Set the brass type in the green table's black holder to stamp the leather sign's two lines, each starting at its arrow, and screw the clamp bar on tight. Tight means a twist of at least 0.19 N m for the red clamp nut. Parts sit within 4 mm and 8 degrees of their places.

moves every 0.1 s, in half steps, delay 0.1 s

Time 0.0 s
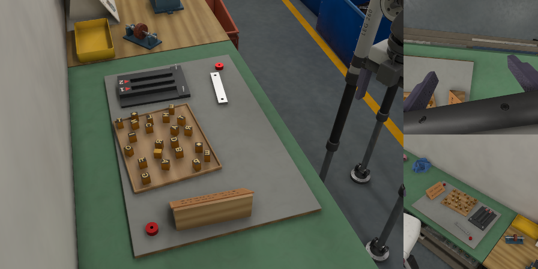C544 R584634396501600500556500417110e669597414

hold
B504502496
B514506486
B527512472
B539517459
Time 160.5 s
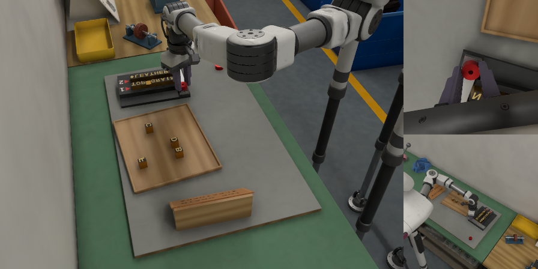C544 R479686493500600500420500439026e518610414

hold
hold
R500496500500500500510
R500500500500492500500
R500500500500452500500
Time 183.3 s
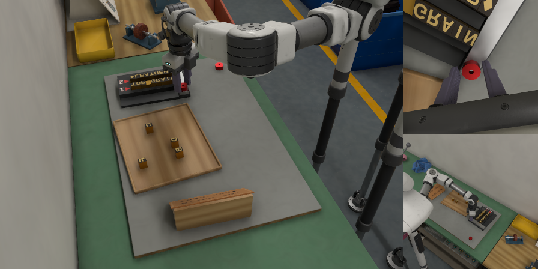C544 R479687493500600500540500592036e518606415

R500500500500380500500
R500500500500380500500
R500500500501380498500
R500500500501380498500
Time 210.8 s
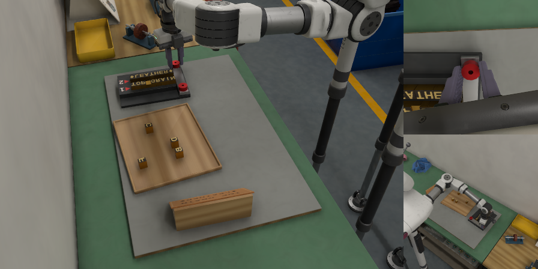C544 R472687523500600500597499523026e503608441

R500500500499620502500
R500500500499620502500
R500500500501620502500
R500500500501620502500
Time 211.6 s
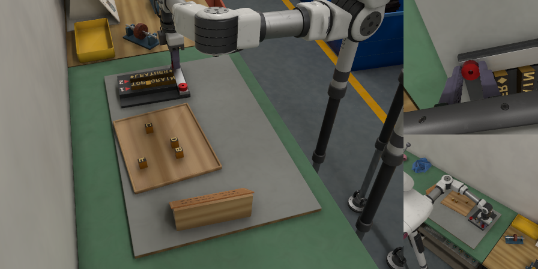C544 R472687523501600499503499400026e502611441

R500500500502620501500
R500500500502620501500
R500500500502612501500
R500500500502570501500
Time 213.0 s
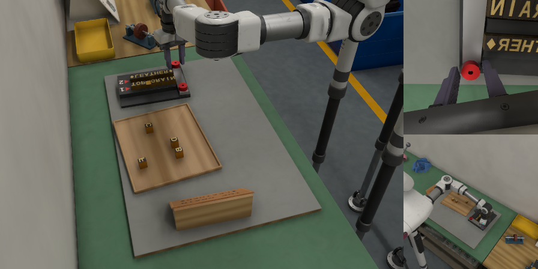C544 R472687523500600500413500451036e503613440

R500500500500450500500
R500500500501406498500
R500500500501386498500
R500500500500382500500
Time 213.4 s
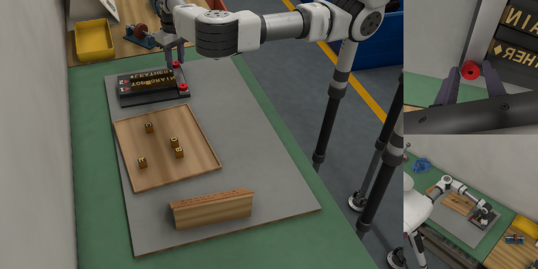C544 R472687523500600500444500417036e503612440

R500500500500380500500
R500500500501380498500
R500500500501380498500
R500500500500380500500
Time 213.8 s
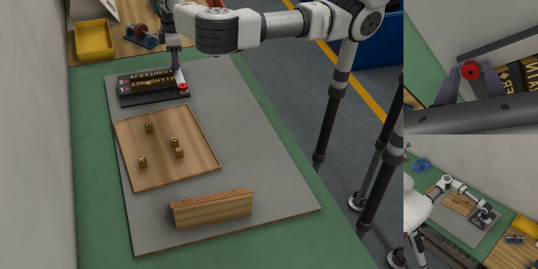C544 R472687523500600500528500404036e503610441

R500500500500380500500
R500500500501380498500e500500500
R500500500501380498500
R500500500500380500500
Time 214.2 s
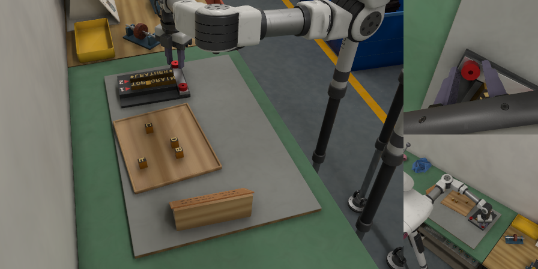C544 R472687523500600500592500462036e503609441

R500500500500382500500
R500500500500382500500
R500500500501380498500
R500500500502380499500
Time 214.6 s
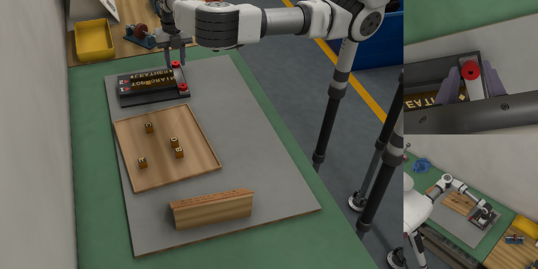C544 R472687523500600500588500547036e503607442

R500500500500380500500
R500500500500380500500
R499500502500380500500
R500500500501380498500
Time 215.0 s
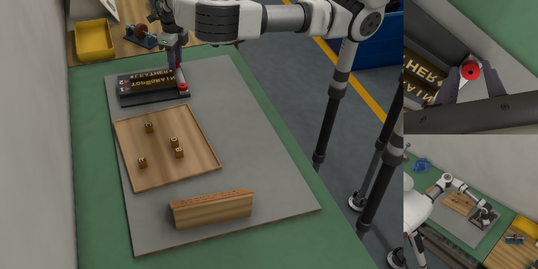C544 R472687523500600500519500598036e503604442

R500500500501382498500
R500500500501382498500
R500500500500380500500e501490504
R500500500500380500496
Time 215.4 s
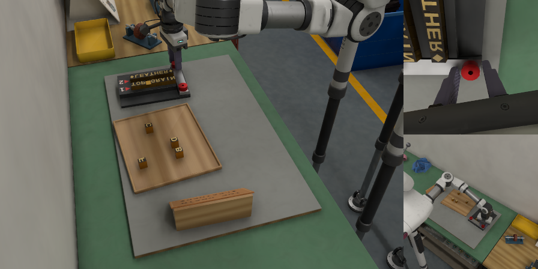C544 R472687523500600500436500577036e503601443

R500500500501380498500
R500498500501388498464
R500500500500430500500
R500500500500474500500
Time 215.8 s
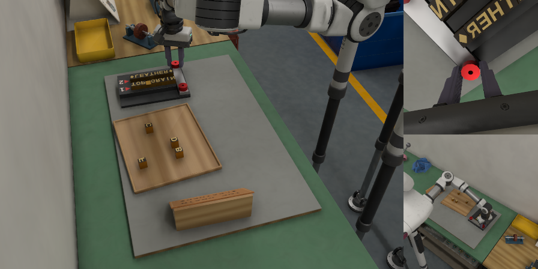C544 R472687523500600500400500506027e503598444

hold
R500500500500508500500
R500500500500550500500
R500500500500594500500
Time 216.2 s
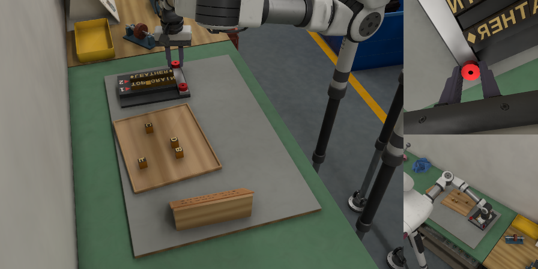C544 R472687523500600500400500507027e503599444

R500500500499616502500
R500500500499620502500
R500500500499620502500
R500500500499620502500
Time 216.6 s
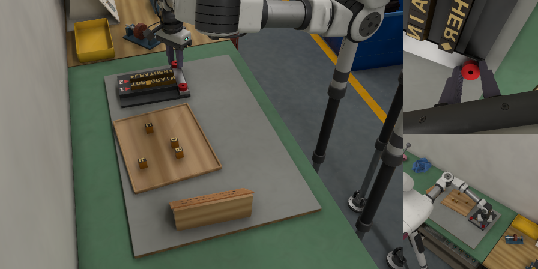C544 R472687523501600500439501579027e503603443

R500500500501620502500
R500500500501620502500
R500500500501620502500
R500500500501620502500
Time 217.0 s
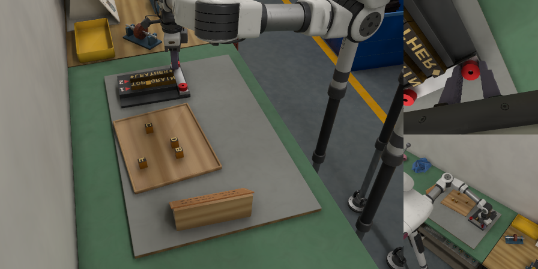C544 R472687523501600499523500597027e503605442

R500500500501618502500
R500500500502618501500
R500500500500620500500
R500500500500620500500
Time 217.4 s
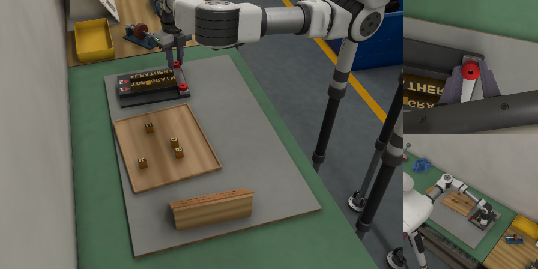C544 R472687523500600500590500544027e503608441

R500500500499620502500
R500500500499620502500
R500500500499620502500
R500500500501620502500
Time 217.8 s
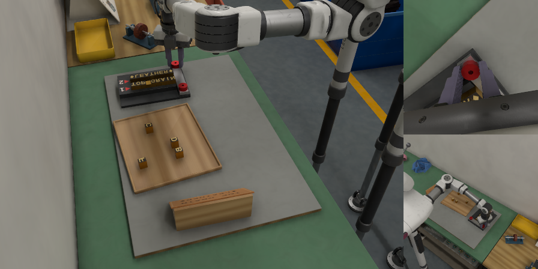C544 R472687523501600500591499458027e502610441

R500500500501620502500
R500500500501620502500
R500500500501620502500
R500500500501620502500
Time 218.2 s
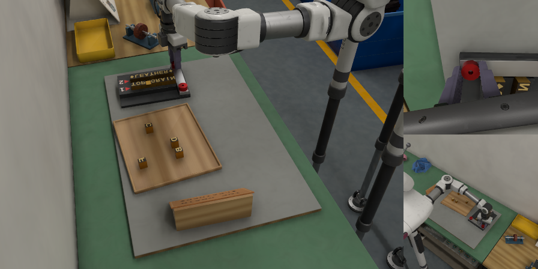C544 R472687523501600499525499403027e502611441

R500500500501620502500
R500500500501620502500
R500500500502620501500
R500500500502610501500
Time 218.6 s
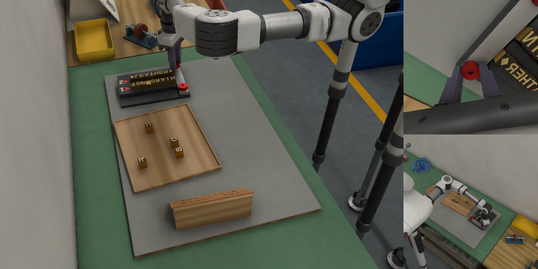C544 R472688523500600500440500420027e502613440

R500500500502570501500
hold
R500500500500504500500
hold
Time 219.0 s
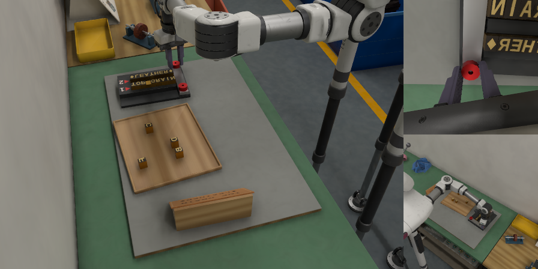C544 R472688523500600500413500451027e502613440

R500500500500500500510
R500500500500500500509
hold
hold
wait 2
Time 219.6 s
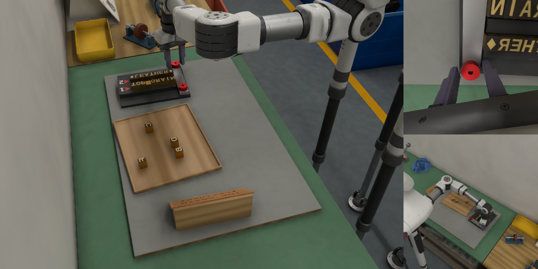C544 R472688523500600500413500451036e502613440

R500500500500492500500
R500500500500452500500
R500500500500406500500
R500500500501384498500
